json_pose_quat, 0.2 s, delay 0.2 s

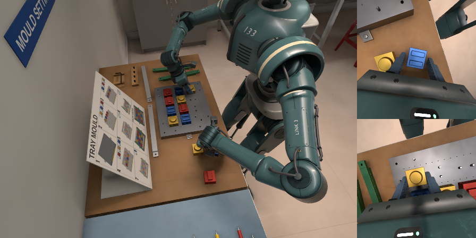R 291 -144 43, -41 0 -91, -1 100 0, 45. L 251 214 19, -22 -34 -92, -85 53 0, 56. Base. Camera 426 718 832, -5 -65 -76, -99 15 -6
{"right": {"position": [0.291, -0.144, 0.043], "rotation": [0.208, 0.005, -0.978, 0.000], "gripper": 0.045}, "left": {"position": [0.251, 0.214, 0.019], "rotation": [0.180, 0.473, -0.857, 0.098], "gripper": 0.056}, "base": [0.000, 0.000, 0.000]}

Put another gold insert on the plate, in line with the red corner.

{"right": {"position": [0.291, -0.144, 0.041], "rotation": [0.209, 0.006, -0.978, -0.002], "gripper": 0.036}}
